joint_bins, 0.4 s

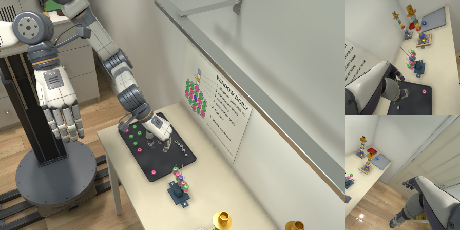R joints 102 2 -81 73 -116 90 -111, 619 91 494, 0 0 -100, 100 0 0, 96, tips 15 -12 123, 21 106 124, 4 106 125, -13 107 122, -28 104 102. L joints 20 25 -11 97 -1 -88 50, 583 356 169, 0 0 -100, -76 -65 0, 13, tips 15 -27 124, 15 -67 126, 6 -43 74, -10 -41 65, -22 -39 60. Torso joints 846. Camera 1181 33 1095, -57 35 -74, 47 88 6

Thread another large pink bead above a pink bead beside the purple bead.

128 128 128 128 128 128 128 255 128 128 128 128 128 128 128 128 128 128 128 128 128 128 128 74 135 128 156 121 155 142 33 128 128 128 128 128 128 128 128 128 128 129 129 128 128 128 128
